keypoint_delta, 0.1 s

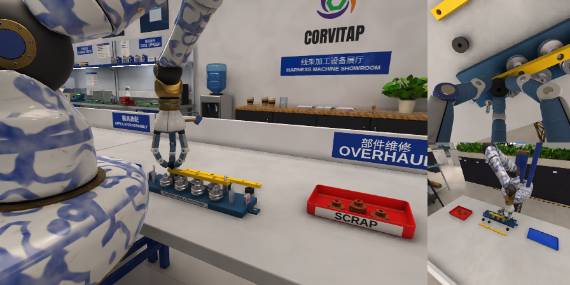R -121 215 696, 0 100 0, 4 0 -100, 20, tips 0 -18 147, 16 9 146, -15 9 147. Base. Camera 1111, 0 22 98, 100 0 0

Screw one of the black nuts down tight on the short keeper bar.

R501500500512500481487501517t500517492i480489489m520488488 B500500500
